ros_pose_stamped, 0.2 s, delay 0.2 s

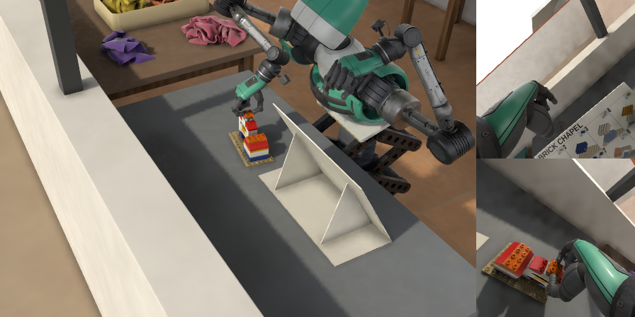R 424 -30 112, 0 0 -100, 99 -12 0, 16, tips 18 25 107, 18 67 108, 7 45 63, -10 42 56, -22 41 51. L 374 353 404, 35 -6 -93, -92 16 -35, 24, tips 15 -20 124, 15 -74 125, 6 -43 74, -10 -40 66, -21 -39 60. Base. Camera 1150 1347 1189, -35 -69 -63, -90 45 0
right_pose: {position: {x: 0.4240, y: -0.0304, z: 0.1120}, orientation: {x: 0.749, y: 0.662, z: 0.001, w: 0.002}}
right_gripper: {position: 0.0158}
right_thumb: {thumb_x: 0.0176, thumb_y: 0.0251, thumb_z: 0.1068}
right_index: {index_x: 0.0175, index_y: 0.0671, index_z: 0.1079}
right_middle: {middle_x: 0.0066, middle_y: 0.0447, middle_z: 0.0630}
right_ring: {ring_x: -0.0099, ring_y: 0.0425, ring_z: 0.0560}
right_little: {little_x: -0.0216, little_y: 0.0412, little_z: 0.0509}
left_pose: {position: {x: 0.3736, y: 0.3525, z: 0.4039}, orientation: {x: -0.633, y: 0.752, z: -0.139, w: 0.115}}
left_gripper: {position: 0.0237}
left_thumb: {thumb_x: 0.0147, thumb_y: -0.0199, thumb_z: 0.1240}
left_index: {index_x: 0.0148, index_y: -0.0738, index_z: 0.1253}
left_middle: {middle_x: 0.0061, middle_y: -0.0434, middle_z: 0.0742}
left_ring: {ring_x: -0.0103, ring_y: -0.0402, ring_z: 0.0657}
left_little: {little_x: -0.0214, little_y: -0.0392, little_z: 0.0597}
base: {forward: 0.0000, left: 0.0000, turn_left: 0.000}

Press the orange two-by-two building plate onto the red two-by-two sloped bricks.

right_pose: {position: {x: 0.4242, y: -0.0334, z: 0.1016}, orientation: {x: 0.743, y: 0.669, z: 0.006, w: -0.001}}
right_gripper: {position: 0.0004}
right_thumb: {thumb_x: 0.0182, thumb_y: 0.0359, thumb_z: 0.1022}
right_index: {index_x: 0.0194, index_y: 0.0553, index_z: 0.1030}
right_middle: {middle_x: 0.0066, middle_y: 0.0442, middle_z: 0.0636}
right_ring: {ring_x: -0.0104, ring_y: 0.0420, ring_z: 0.0565}
right_little: {little_x: -0.0209, little_y: 0.0404, little_z: 0.0516}
left_pose: {position: {x: 0.3739, y: 0.3520, z: 0.4039}, orientation: {x: -0.633, y: 0.752, z: -0.139, w: 0.115}}
left_gripper: {position: 0.0235}
left_thumb: {thumb_x: 0.0148, thumb_y: -0.0192, thumb_z: 0.1240}
left_index: {index_x: 0.0147, index_y: -0.0734, index_z: 0.1252}
left_middle: {middle_x: 0.0060, middle_y: -0.0436, middle_z: 0.0745}
left_ring: {ring_x: -0.0104, ring_y: -0.0403, ring_z: 0.0655}
left_little: {little_x: -0.0207, little_y: -0.0392, little_z: 0.0592}
base: {forward: -0.0001, left: 0.0002, turn_left: 0.000}
